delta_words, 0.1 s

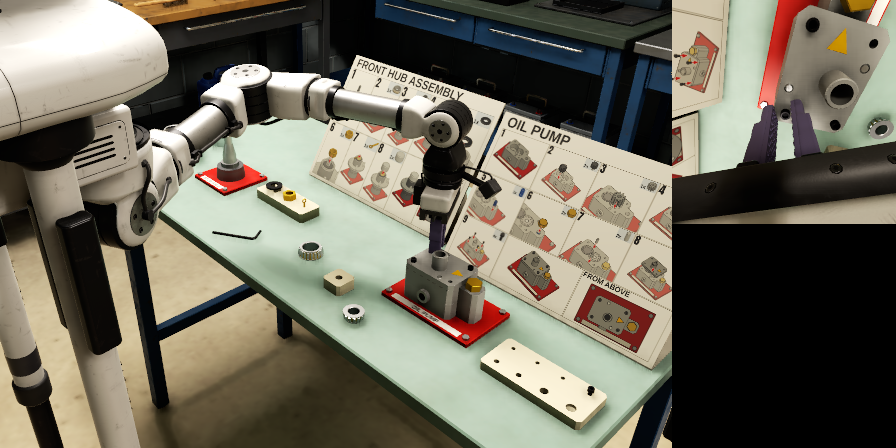R 182 623 985, 1 100 0, -34 0 -94, 16. Base. Camera 717, 0 51 86, 100 -1 0

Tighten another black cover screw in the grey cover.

R left 1 ccw 28 B500500500
